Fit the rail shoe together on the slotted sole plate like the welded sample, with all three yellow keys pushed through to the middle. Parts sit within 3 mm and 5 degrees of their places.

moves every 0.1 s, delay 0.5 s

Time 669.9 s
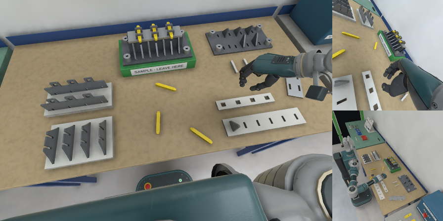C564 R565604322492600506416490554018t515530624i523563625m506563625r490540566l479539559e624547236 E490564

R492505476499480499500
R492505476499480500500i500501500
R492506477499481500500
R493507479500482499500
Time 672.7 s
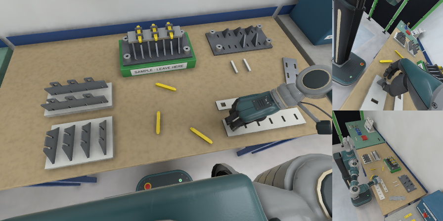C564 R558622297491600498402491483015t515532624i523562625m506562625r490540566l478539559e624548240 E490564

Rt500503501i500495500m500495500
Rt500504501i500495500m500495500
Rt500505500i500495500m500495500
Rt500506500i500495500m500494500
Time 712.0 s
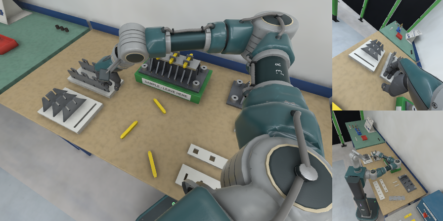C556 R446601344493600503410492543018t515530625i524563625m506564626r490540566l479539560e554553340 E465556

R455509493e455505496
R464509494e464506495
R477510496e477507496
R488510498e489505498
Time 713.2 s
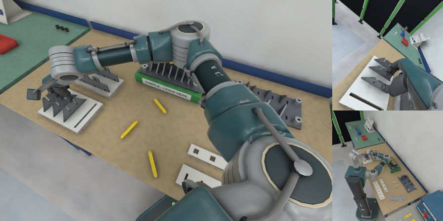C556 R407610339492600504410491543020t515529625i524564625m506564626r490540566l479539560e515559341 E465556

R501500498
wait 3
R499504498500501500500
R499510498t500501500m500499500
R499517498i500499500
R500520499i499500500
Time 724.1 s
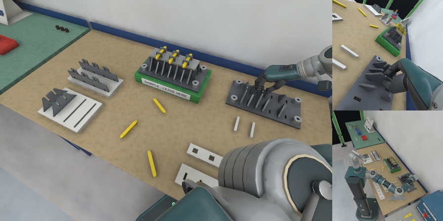C556 R595619355492600502410491543001t515538624i524554625m507554626r490543556l478542550e615566267 E465556

R499498499
R499496499
R499494499
R498495499499499499500
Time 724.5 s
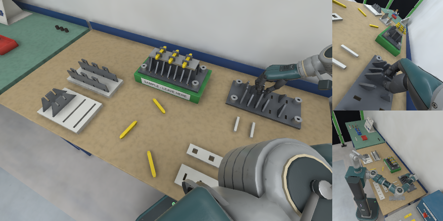C556 R595619355492600502410492543001t515538624i524554625m507554626r490543556l478542550e615565266 E465556

R498499499
R498502499500499499500
R499504499
R499504499t503518493i498491496
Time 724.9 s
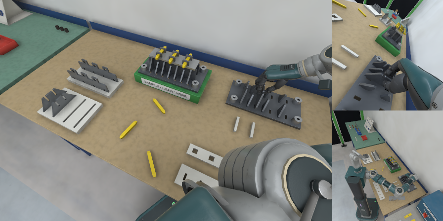C556 R595618355492600502410492543001t515538624i524554625m507554626r490543556l478542550e615565266 E465556

R500505499
R500507499
R499499500
hold
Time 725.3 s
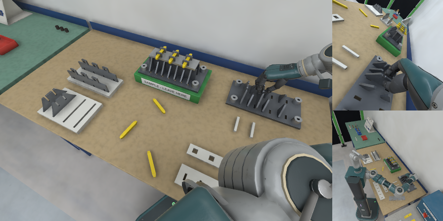C556 R595619355493600501409493542001t515539624i524554625m507554626r490543556l478542550e615565266 E465556

hold
hold
hold
hold
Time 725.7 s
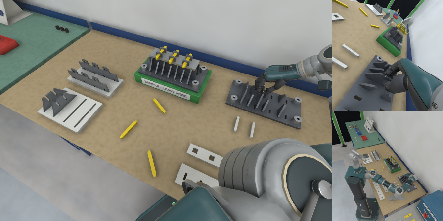C556 R595619355493600502409493542001t515538624i524554625m507554626r490543556l478542550e615565267 E465556

R499499499
R499498499
R499496499
R499496499501501499500
R500497500502501499500
R500500500
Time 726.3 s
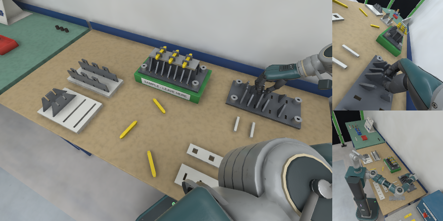C556 R595619355493600502409493542001t515538624i524554625m507554626r490543556l478542550e615565266 E465556

R500503500
R499505499
R499505499
R499507499i498492497m498489494
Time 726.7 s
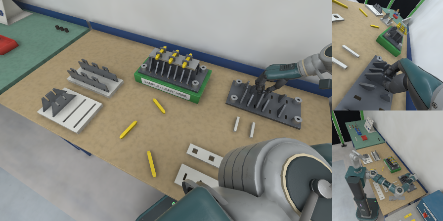C556 R595618355494600502410493542001t515538624i524554625m507554626r490543556l478542550e615565265 E465556

R499499500500500500500
R499498499
hold
hold
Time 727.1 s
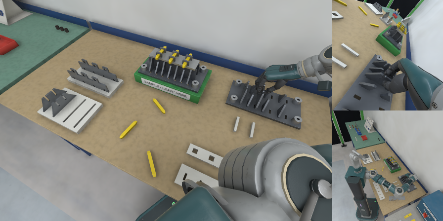C556 R595619355494600504410493542001t515538624i524554625m507554626r490543556l478542550e615565266 E465556

hold
hold
hold
R499499499
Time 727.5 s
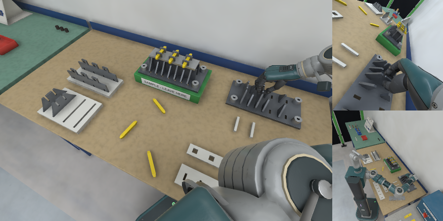C556 R595620355493600504410493542001t515538624i524554625m507554626r490543556l478542550e615565265 E465556

R499500499
R499501499
R499501500
R499501500
R499501499
R499501499
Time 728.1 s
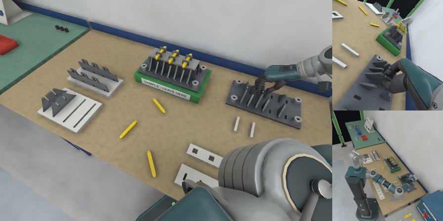C556 R595620355493600504410493542001t515538624i524554625m507554626r490543556l478542550e615565265 E465556

R499501499
R499501500
R499502499
hold
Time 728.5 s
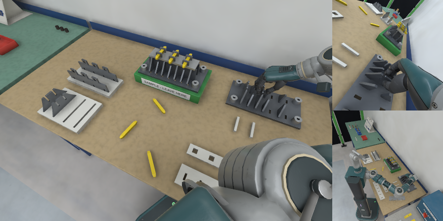C556 R595621355493600504410492542001t515538624i524554625m507554626r490543556l478542550e615566265 E465556

hold
hold
hold
R499500499
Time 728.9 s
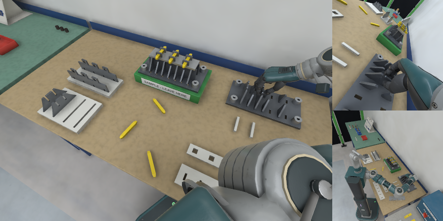C556 R595621355493600504410492542001t515538624i524554625m507554626r490543556l478542550e615566265 E465556

hold
R499501500
hold
R499500499
R498499499
hold
R498498500
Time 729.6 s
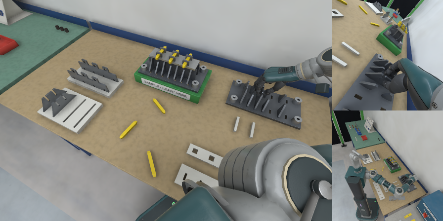C556 R595622355493600504410492542001t515538624i524554625m507554625r490543556l478542550e615566266 E465556

R499497500
hold
hold
R500497499
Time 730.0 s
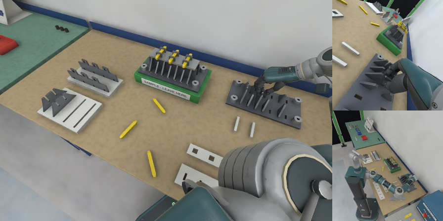C556 R595621355493600504410492542001t515538624i524554625m507554625r490543556l478542550e615566266 E465556

R500498499
R499499499
R499501499
R499501500
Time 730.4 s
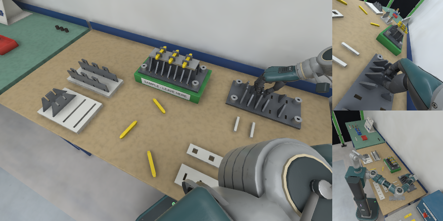C556 R595621355493600503410493542001t515538624i524554625m507554625r490543556l478542550e615566266 E465556

R499502500
hold
R499501499
R500501499
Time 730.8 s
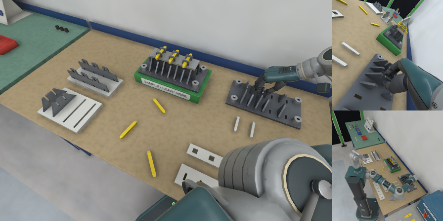C556 R595621355493600504410492542001t515538624i524554625m507554625r490543556l478542550e615566265 E465556

R499500498
R499499498
R498499498
R497498498
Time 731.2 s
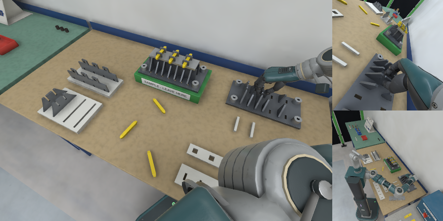C556 R595622355493600504410492542001t515538624i524554625m507554625r490543556l478542550e615566266 E465556

hold
R499499499
hold
R499501499
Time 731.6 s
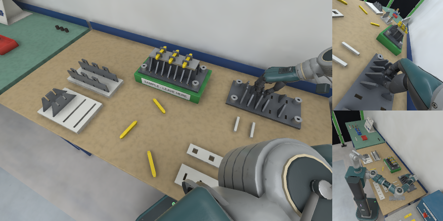C556 R595621355493600504410492542001t515538624i524554625m507554625r490543556l478542550e615566265 E465556

R499501499
R499501499m499490495
R498501499
R497499499
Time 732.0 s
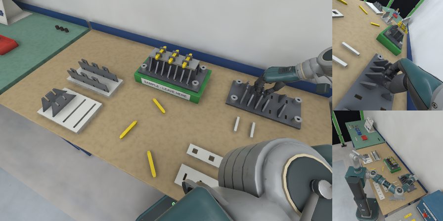C556 R595621355493600504410493542001t515538624i524554625m507554625r490543556l478542550e615566265 E465556

R498499499
R499500499
hold
R499501500
hold
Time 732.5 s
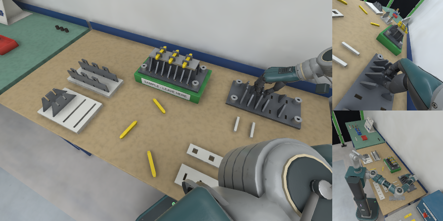C556 R595622355493600504410492542001t515538624i524554625m507554625r490543556l478542550e615566265 E465556

R498501499
R497500500
R497499501
R498499501
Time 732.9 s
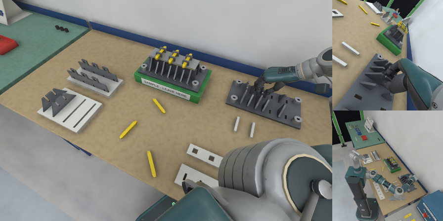C556 R595621355493600504410492542001t515538624i524554625m507554625r490543556l478542550e615566266 E465556

R500498501
hold
R499497501
R499497500
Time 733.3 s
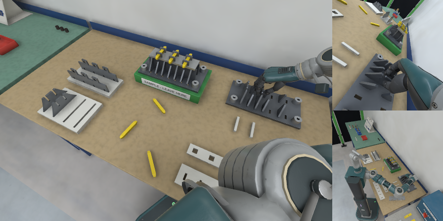C556 R595621355493600504410492542001t515538624i524554625m507554625r490543556l478542550e615566266 E465556

hold
R500500500
R499501500
R499501500
